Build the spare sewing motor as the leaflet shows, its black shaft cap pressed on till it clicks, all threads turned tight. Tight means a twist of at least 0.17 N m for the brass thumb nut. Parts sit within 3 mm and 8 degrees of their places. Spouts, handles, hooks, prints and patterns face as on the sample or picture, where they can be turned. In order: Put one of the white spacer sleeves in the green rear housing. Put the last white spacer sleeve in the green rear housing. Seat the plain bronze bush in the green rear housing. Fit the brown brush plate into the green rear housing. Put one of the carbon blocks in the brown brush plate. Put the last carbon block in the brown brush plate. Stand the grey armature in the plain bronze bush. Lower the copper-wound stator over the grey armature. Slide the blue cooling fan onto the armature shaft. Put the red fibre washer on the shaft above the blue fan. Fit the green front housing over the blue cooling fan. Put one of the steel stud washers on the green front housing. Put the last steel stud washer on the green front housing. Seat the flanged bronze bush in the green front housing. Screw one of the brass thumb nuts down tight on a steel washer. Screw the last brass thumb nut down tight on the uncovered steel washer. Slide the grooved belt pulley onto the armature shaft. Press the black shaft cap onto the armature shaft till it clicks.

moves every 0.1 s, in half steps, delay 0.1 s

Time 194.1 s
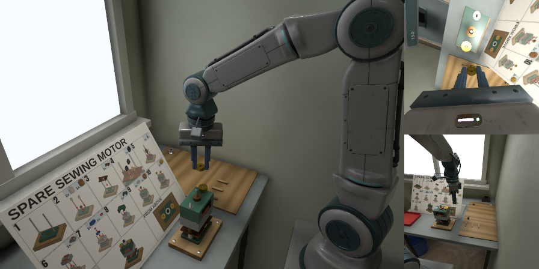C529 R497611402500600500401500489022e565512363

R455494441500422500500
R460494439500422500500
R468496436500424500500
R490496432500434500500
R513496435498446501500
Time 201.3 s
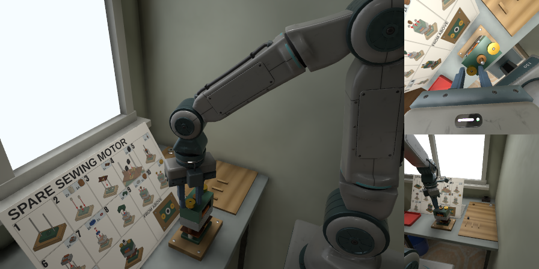C529 R493619377499600500587501550031e565511357

R500500500502390499500
R500500500499388498500
R500500500499390498500
R500500500500390500500
R500500500500390500500
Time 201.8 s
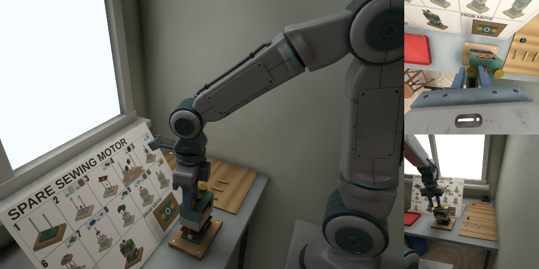C529 R493619376500600500507500600031e565511357

R500500500500388500500
R500500500500388500500
R500500500500388500500
R500500500502390499500
R500500500502390499500
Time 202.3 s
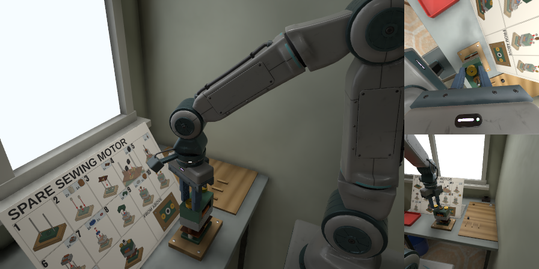C529 R493619376499600500421500561031e565511358

R500500500500390500500
R500500500500388500500
R500500500500390500500
R500500500499390498500
R500498500499396498500
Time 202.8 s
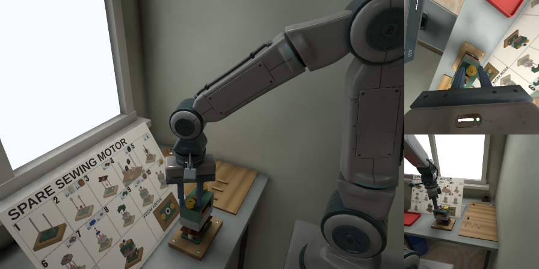C529 R493619376499600500403499478031e565511358

R500500500500432500500
hold
R501500502500496500500
hold
hold
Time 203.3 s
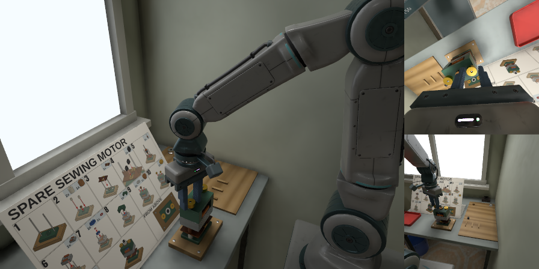C529 R493619377500600500425500434031e565511358

R500500500500500500469
hold
hold
hold
R500500500500508500500
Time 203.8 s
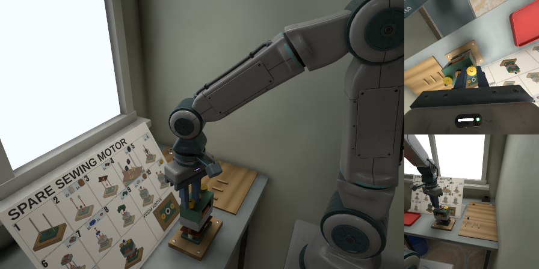C529 R493619376500600500425500434022e565511358

R500500500500546500500
R500500500500586500500
R500500500500608500500
R500500500501614502500
R500500500501614502500
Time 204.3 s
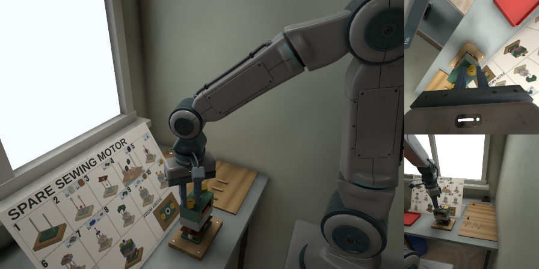C529 R493619377500600500401500488022e565511358

R500500500500614500500
R500500500500614500500
R500500500501614502500
R500500500501614502500
R500500500500614500500
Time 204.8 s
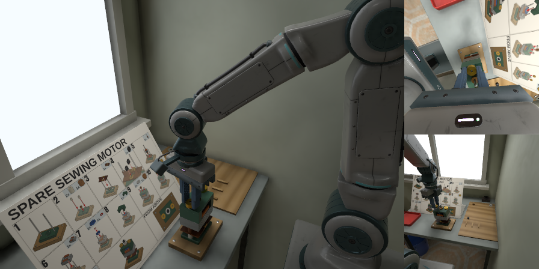C529 R493619376500600500429500571022e565511358

R500500500500614500500
R500500500501616502500
R500500500501616502500
R498500501500614500500
R498500501500614500500
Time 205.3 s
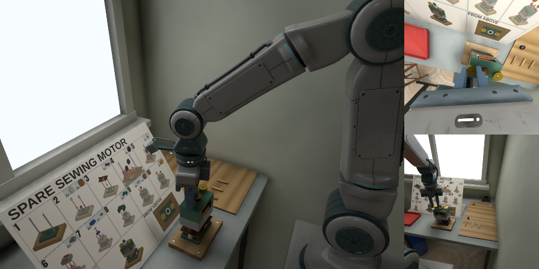C529 R493619376500600500533500595022e565511357

R498500501500614500500
R498500501500614500500
R500498500501614502500
R500498500501614502500
R501498502500614500500
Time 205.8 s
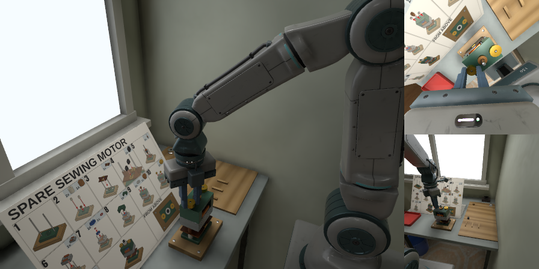C529 R493619376500600500597500523022e565511357

R501498502500614500500
R501498502500614500500
R501498502500616500500
R501498502501616502500
R501498502501614502500
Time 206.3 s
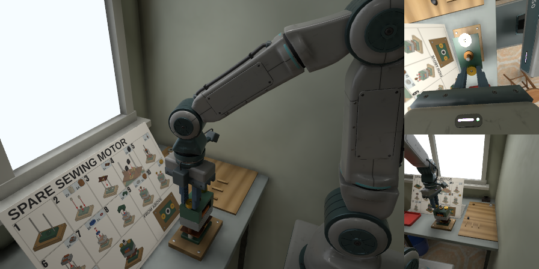C529 R493619376500600500571500429022e564511356

R501498502500606500500
R500498500500570500500
hold
hold
hold
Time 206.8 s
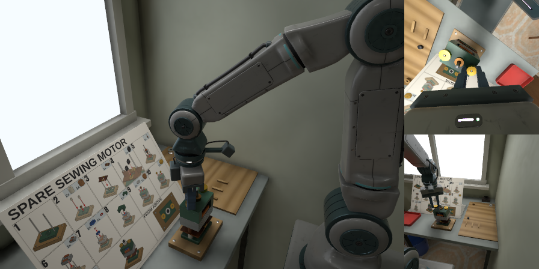C529 R493619376500600500518500402022e564511356

hold
hold
R503496501
hold
hold
R501496502500500500510
R500496500500500500509
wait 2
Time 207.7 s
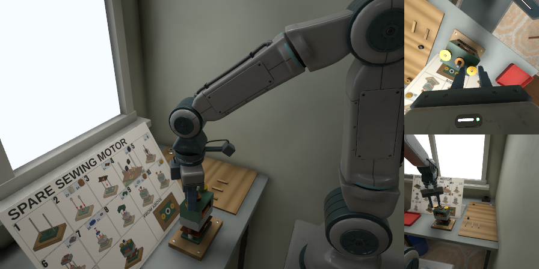C529 R493618376500600500518500402031e565511356

R500500500500478500500
R501500502500436500500
R501500502500402500500
R500500500500390500500
R502500499500390500500
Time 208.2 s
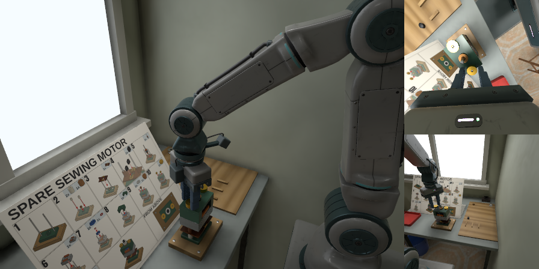C529 R493618377500600500569500428031e565511356

R500500500500390500500
R500500500500390500500
R500500500500388500500
R500500500502388499500
R500500500502390499500
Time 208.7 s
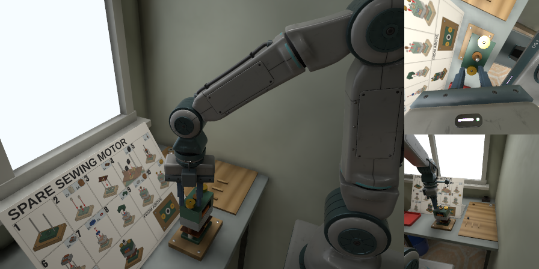C529 R493618376500600500600501507031e565511357

R500500500500390500500
R500500500499388498500
R500500500500388500500
R500500500500390500500
R500500500500390500500
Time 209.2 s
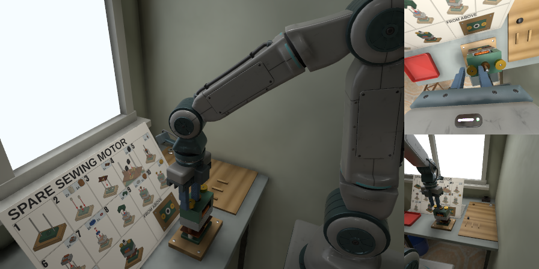C529 R493619376499600500541500591031e565511357

R500500500500390500500
R500500500500388500500
R501500502502388499500
R501498502502390499500
R500500500499390498500
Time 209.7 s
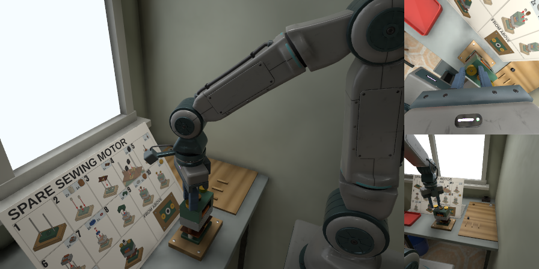C529 R493619377499600500447499585031e565511357

R500500500499390498500
R500500500500388500500
R500500500500388500500
R500500500500390500500
R500500500500390500500e503500507
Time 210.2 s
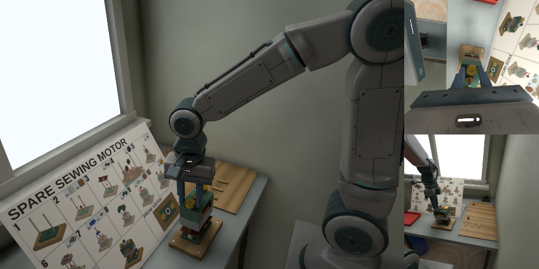C529 R493619377500600500400500503031e565511357

R500500500500390500500
R501500502500390500500
R500500500500388500500
R500500500500412500500
R500500500500454500500
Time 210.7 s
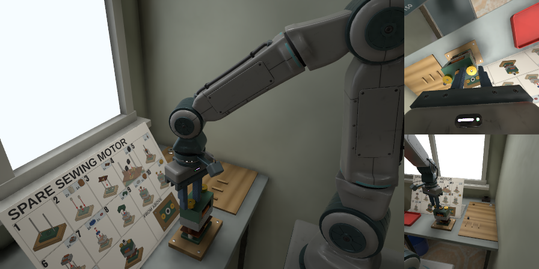C529 R493618376500600500438500421031e565511359

R500500500
hold
hold
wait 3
R501502502
hold
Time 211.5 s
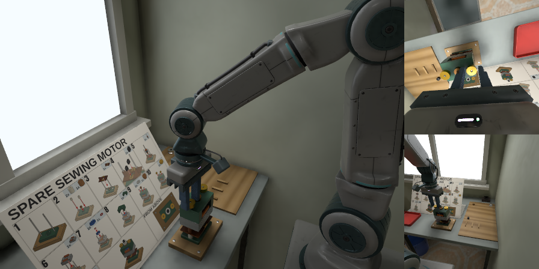C529 R493619376500600500443500418031e565511359

hold
hold
R500500500500500500469
hold
hold
hold
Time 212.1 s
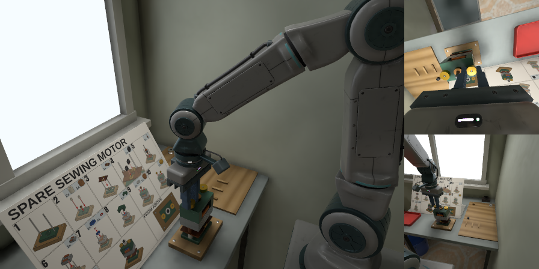C529 R493619376499600500443500418022e565511359

R500500500500524500500
R500500500500564500500
R500500500500596500500
R500500500500608500500
R500500500500612500500
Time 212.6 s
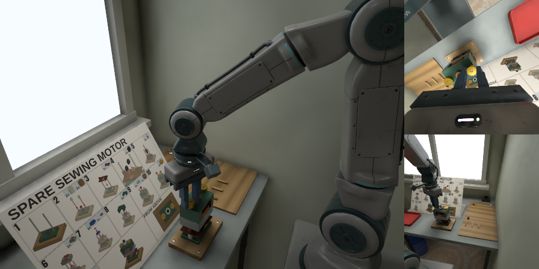C529 R493619376500600500411500454022e565511358

R500498500500612500500
R500498500500610500500
R500498500500610500500
R500498500500612500500
R500498500500612500500
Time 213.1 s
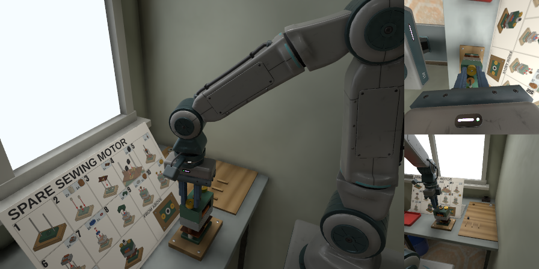C529 R493619376500600500408500539022e565511358

R498498501501610502500
R498498501501610502500
R498498501501610502500
R498498501501612502500
R498498501501612502500
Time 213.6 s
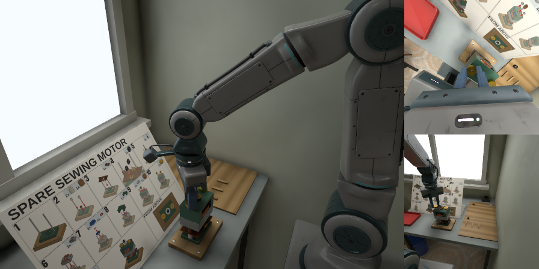C529 R493619376500600500491500600022e565511358

R498498501501610502500
R498498501500610500500
R499498503500610500500
R499498503501612502500
R499498503503612501500
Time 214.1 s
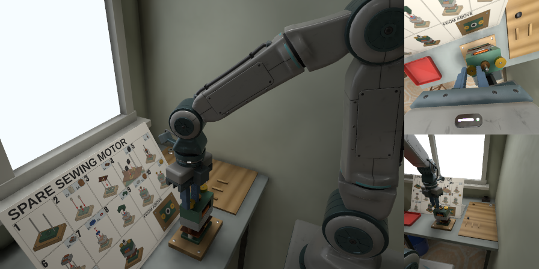C529 R493619376500600500571500570022e565511357

R499498503500610500500
R499498503500610500500
R499498503500610500500
R499498503503612501500
R499498503502612499500
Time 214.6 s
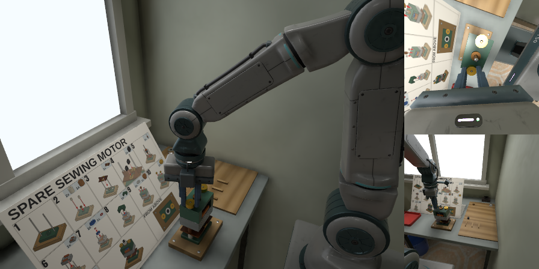C529 R493619376500600500596500470022e564511357

R501498502500610500500
R501498502501610502500
R501498502501612502500
R501498502500588500500
R501498502500546500500
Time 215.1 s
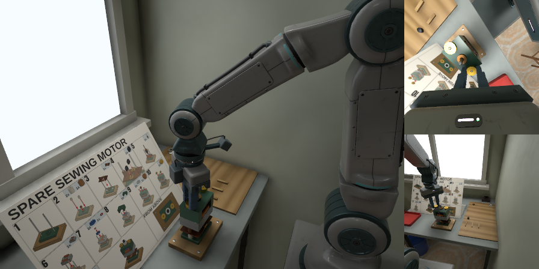C529 R493619376500600500537500407022e564511357

hold
hold
hold
R501498502500498500510
R501498502500498500509
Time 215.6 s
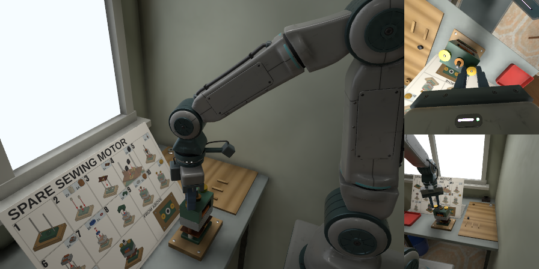C529 R493619376500600500518500402022e564511357

R500498500
hold
R500500500500476500500
R500500500500436500500
R500500500500404500500
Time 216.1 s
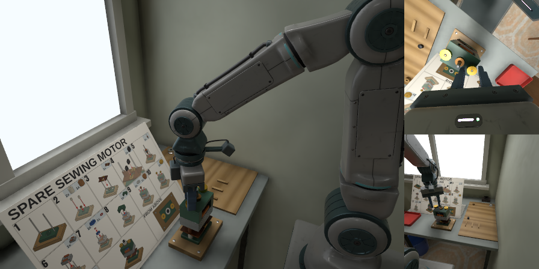C529 R493619377500600500529500404031e564511357

R500500500500390500500
R500500500500388500500
R500500500500388500500
R500500500500390500500
R500500500500390500500
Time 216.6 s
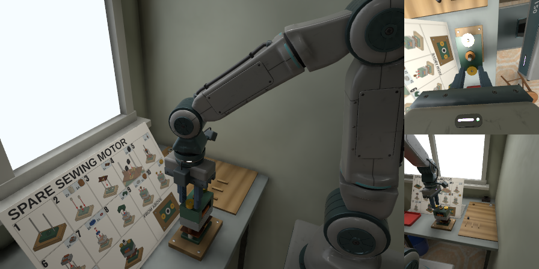C529 R493619377500600500595500469031e565511357

R500500500500390500500
R500500500500388500500
R501500502500388500500
R501500502502390499500
R500500500502390499500
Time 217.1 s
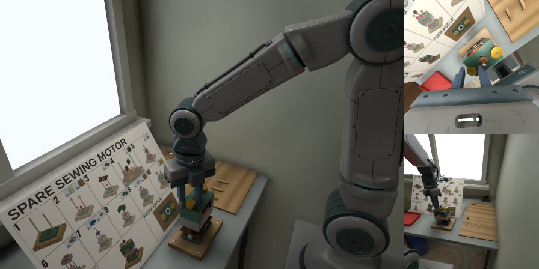C529 R493619377499600500578501562031e565511357

R499500498500390500500
R500500500499390498500
R500500500499388498500
R500500500500388500500
R500500500500390500500
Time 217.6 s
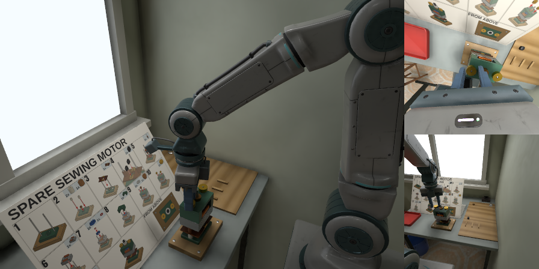C529 R493619376500600500492500600031e565511358

R503500501500390500500
R500500500500388500500
R500500500500388500500
R500500500500390500500
R500500500500390500500
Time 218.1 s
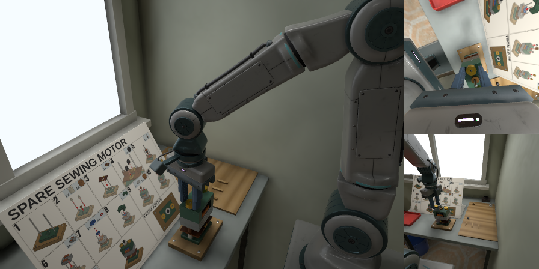C529 R493619377500600500413500549031e565511358

R500500500500390500500
R500500500502388499500
R500500500502388499500
R500500500500390500500
R500500500499390498500
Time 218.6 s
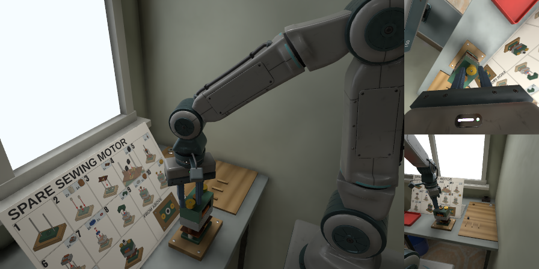C529 R493619376500600501411500454031e565511358

R501500502500412500500
R500498500500454500500
hold
hold
hold
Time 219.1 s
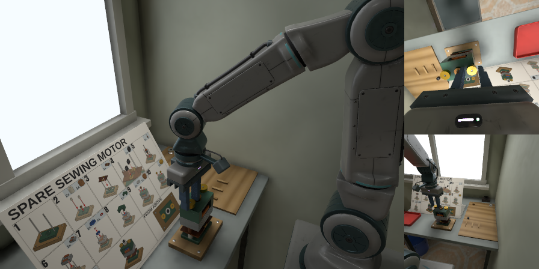C529 R493619377500600500443500418031e565511358

R500500500500500500469
hold
hold
hold
R501500502500524500500
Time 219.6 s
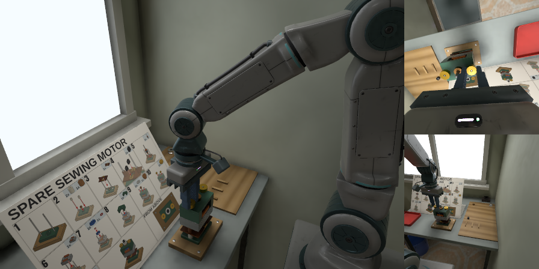C529 R493619376500600500443500418022e565511358

R501500502500566500500
R500500500500598500500
R500500500500610500500
R500500500501610502500
R500500500501610502500
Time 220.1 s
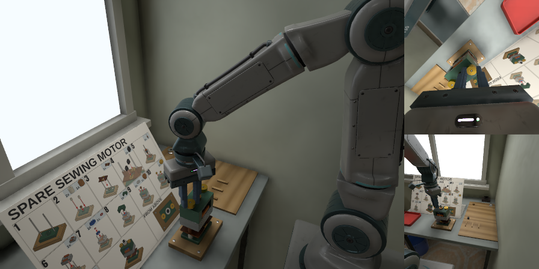C529 R493619377500600500404500472022e565511358

R500500500501610502500
R500500500500612500500
R500500500501612502500
R498500501501612502500
R498500501501610502500
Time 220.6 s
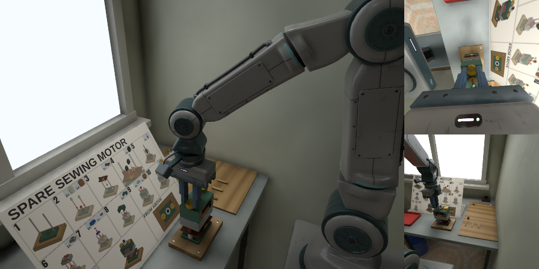C529 R493619376500600500423500564022e565511358

R498500501501610502500
R498500501501612502500
R498500501501612502500
R498500501501612502500
R498500501501610502500
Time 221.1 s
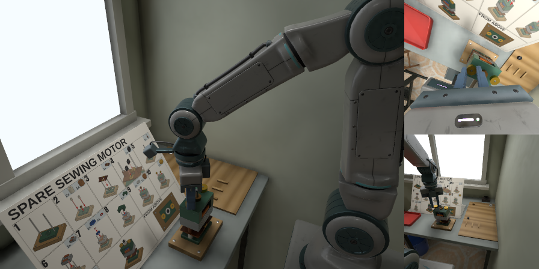C529 R493619376500600500511500599022e564511357

R498500501501610502500
R499500503501610502500
R499500503501612502500
R499500503503612501500
R499500503503612501500
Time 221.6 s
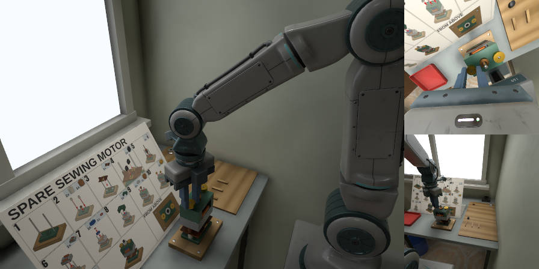C529 R493619376500600500589500546022e565511357

R499500503501610502500
R499500503500610500500
R499500503500612500500
R499500503501612502500
R499500503501612502500
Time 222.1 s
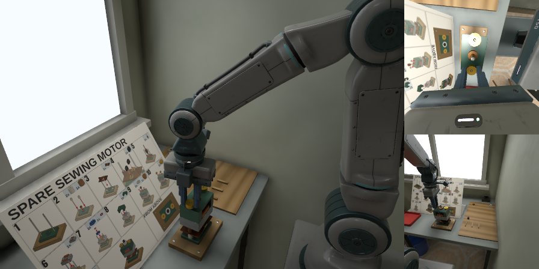C529 R493619376500600500588500452022e564511357

R501500502501610502500
R501500502501610502500
R501500502500588500500
R501500502500546500500
hold
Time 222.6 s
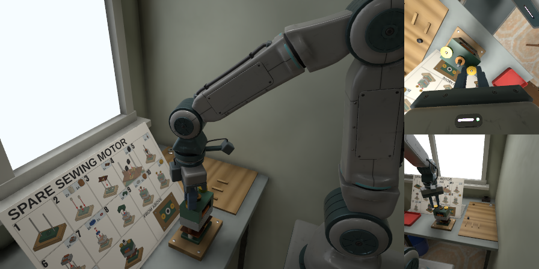C529 R493619376500600500524500403022e564511356

hold
R501500502502500499510
R501500502502500499509
R500500500500492500500
R500500500500456500500
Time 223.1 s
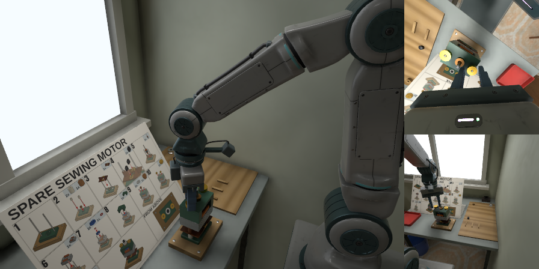C529 R493619377500600500518500402031e564511356

R500498500500416500500
R500498500500394500500
R500500500500390500500
R500500500500390500500
R500500500499388498500
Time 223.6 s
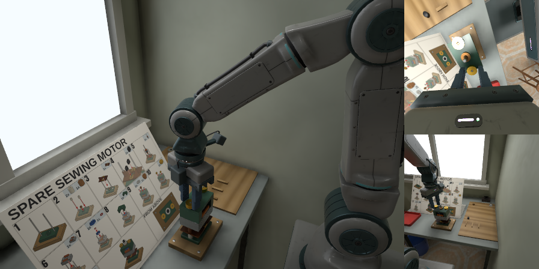C529 R493619377499600500582501442031e565511356

R500500500499388498500
R500500500500390500500
R500500500500390500500
R500500500500388500500
R500500500500388500500
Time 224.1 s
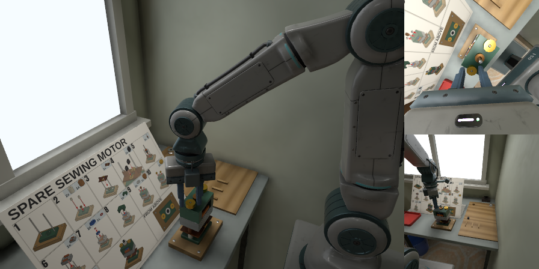C529 R493619377500600500593500536031e565511357

R500500500500390500500
R500500500500390500500
R500500500502390499500
R500500500502388499500
R500500500500388500500
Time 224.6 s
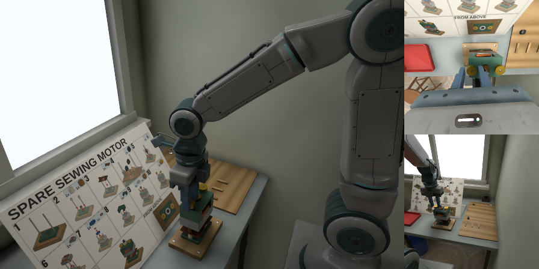C529 R493619376499600500522500598031e565511357

R501500502499390498500
R500500500499390498500
R500500500500390500500
R500500500500396500500
R501500502500432500500
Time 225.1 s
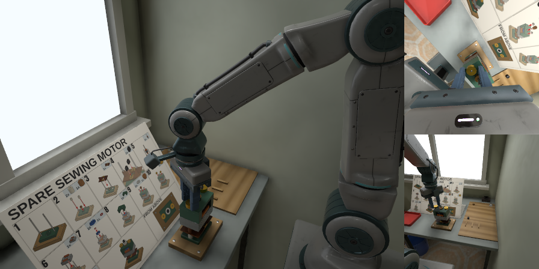C529 R493619377500600500432500573031e565511357

R500500500500472500500
hold
hold
R500500500500500500469
hold
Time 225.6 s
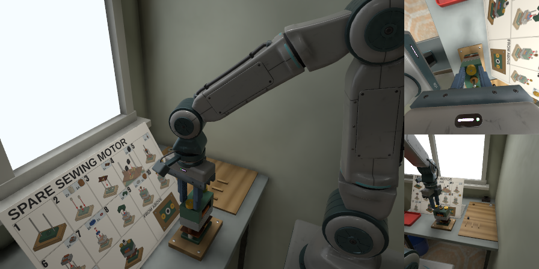C529 R493619377500600500418500557031e565511357

hold
hold
R498498501500508500500
R498498501500542500500
R498498501501580502500
R498498501501602502500
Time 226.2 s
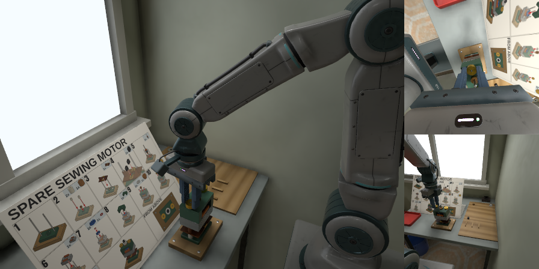C529 R493619376500600500430500571022e565511357

R498498501501608502500
R498498501501608502500
R498498501501606502500
R498498501503606501500
R498498501502606499500
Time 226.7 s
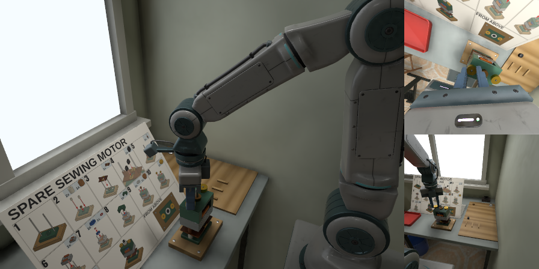C529 R493619376500600500515500599022e565511357

R498498501500606500500
R499498503501606502500
R499498503501606502500
R499498503501608502500
R499498503501608502500
